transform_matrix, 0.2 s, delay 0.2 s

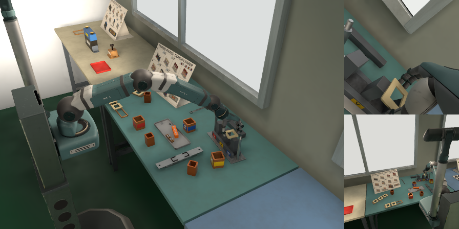R 774 -260 969, -2 -15 -99, 99 -16 0, 59, tips 15 10 124, 24 84 125, 7 84 126. Base. Camera -96 -1201 1994, 39 71 -59, 87 -49 -1
matrix: 0.156 0.988 -0.021 0.774 0.976 -0.157 -0.152 -0.260 -0.153 0.003 -0.988 0.969; gripper: 0.059; thumb: 0.015 0.010 0.124; index: 0.024 0.084 0.125; middle: 0.007 0.084 0.126
base: 0.000 0.000 0.000

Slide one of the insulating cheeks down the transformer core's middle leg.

matrix: 0.158 0.987 -0.021 0.773 0.976 -0.159 -0.150 -0.260 -0.152 0.003 -0.988 0.969; gripper: 0.054; thumb: 0.015 0.013 0.124; index: 0.024 0.081 0.125; middle: 0.007 0.081 0.126
base: 0.000 0.000 0.001
